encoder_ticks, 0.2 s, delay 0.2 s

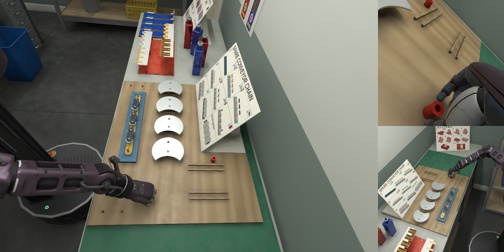R joints 82 72 -121 77 63 -20 48, 493 -484 853, 0 0 -100, 96 -28 0, 17, tips 13 18 104, 13 60 105, 5 36 63, -9 34 55, -18 33 50. Torso joints 708. Base. Camera 500 -714 1527, 27 56 -78, 95 -31 11
2987,2868,672,2920,2762,1818,2599,17,13,18,104,13,60,105,5,36,63,-9,34,55,-18,33,50,708,0,0,2048

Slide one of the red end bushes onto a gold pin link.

2986,2868,672,2919,2760,1819,2601,11,13,23,104,13,57,105,5,36,63,-9,34,55,-17,33,50,708,0,0,2048
